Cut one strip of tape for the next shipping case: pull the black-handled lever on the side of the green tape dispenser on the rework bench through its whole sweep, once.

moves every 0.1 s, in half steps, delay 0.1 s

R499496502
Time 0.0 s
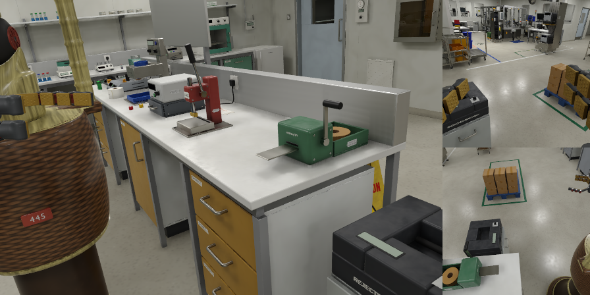C520 R451521350599507486487490401132e377416391

R506498513499496504500
R517500531499490510500
R531502551496484518500
R544504570492478523500
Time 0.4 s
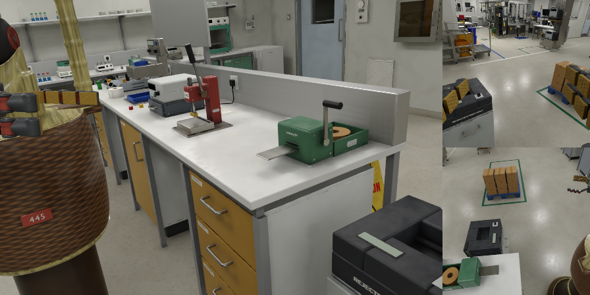C520 R453521354599512491492489401132e378415393

R551506581491472527500
R553506579489472526500
R553506579489472526500
R553508581489470526500
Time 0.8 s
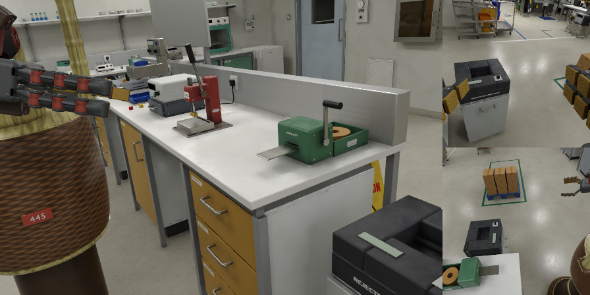C520 R465523370595529508513483402132e383408404

R553506581487470525500
R552506583486470523496
R553504586485470520500
R555508588485470520491
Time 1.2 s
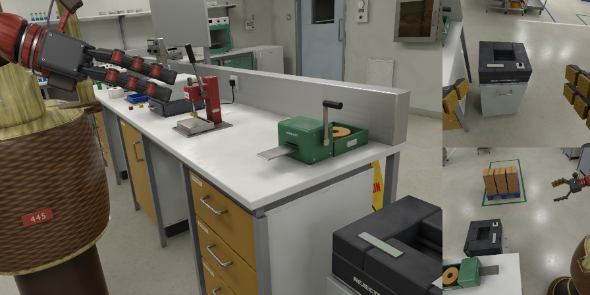C520 R477525387585547524537478410132e389403415

R557506589483470520500
R558508589481472519487
R560506590482472517500
R560508592482472515494
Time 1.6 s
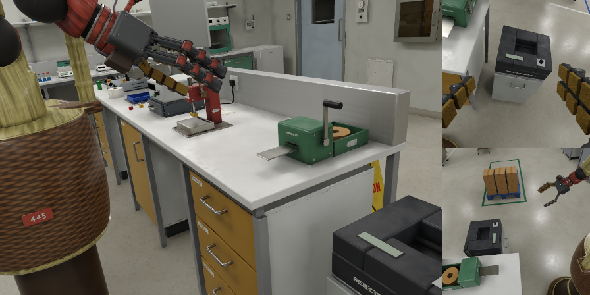C520 R491528407571562533559474423118e395400424

R558508589481474513500
R558510589479474512492
R560508590480474510500
R560508590480474508492
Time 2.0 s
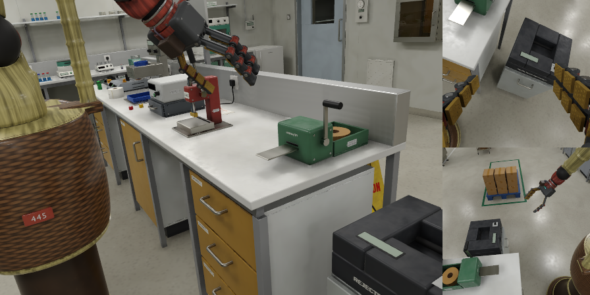C520 R505530426557574535575471440107e403399432

R560510590481476506500
R562510591479476506491
R560510590480476504500
R561510588480476502492
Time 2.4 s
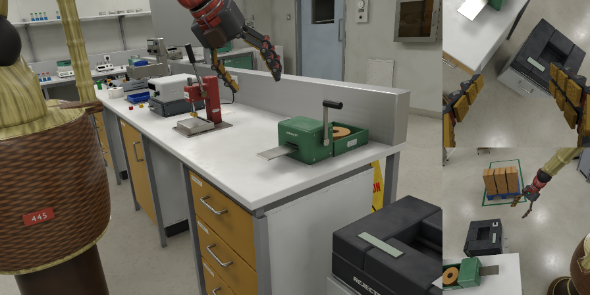C520 R519533445546583533586468460095e414401439

R561512588481476500500
R563512589481476500493
R563512589481476500500
R563514589482476498492
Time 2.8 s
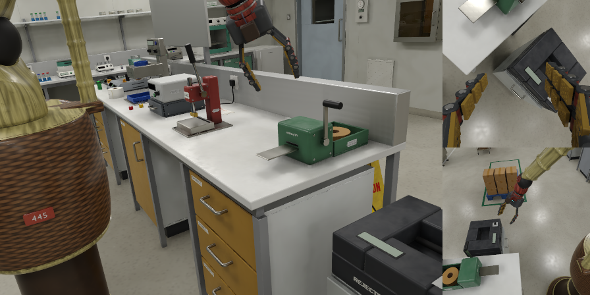C520 R533536464539588528592465481085e425405448

R562514586482476498500
R562516586482476496492
R563516587484476497500
R562520586484476497492
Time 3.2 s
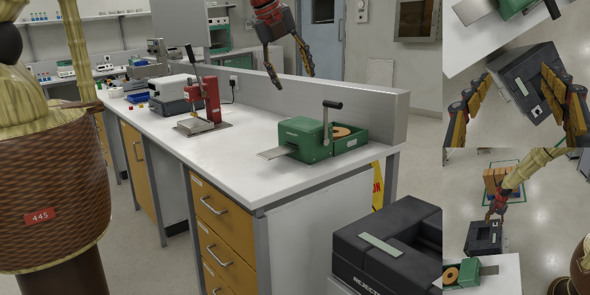C520 R548541483535591522593464503074e437413458

R564520585483474494500
R562524586483474494495
R562526584485474495500
R563530582485474495500
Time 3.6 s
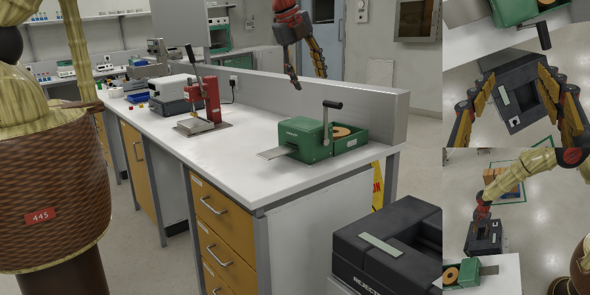C520 R562546502533593516590464525066e449425469

R560534573485476493500
R551536562487478494500
R538536544491482495500
R525532527493486496500
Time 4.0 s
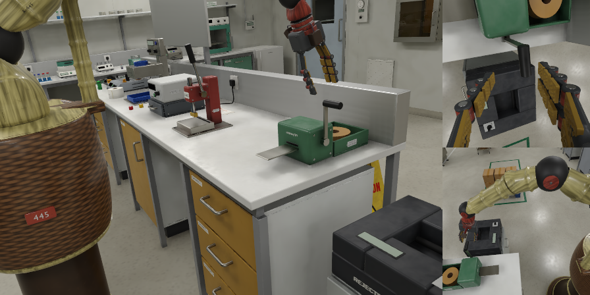C520 R575554517533594512583466544066e459442480

R511522512495490496500
R501508503
hold
hold
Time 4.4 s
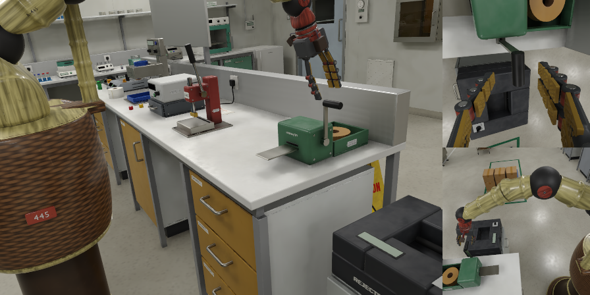C520 R578558520533594511580466550066e463449483

hold
hold
hold
R494494500
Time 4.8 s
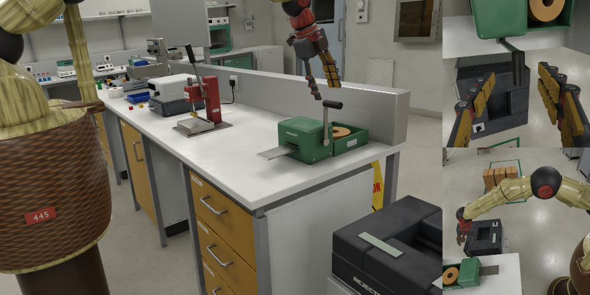C520 R578558520534594511580466549066e463449483

hold
hold
hold
hold
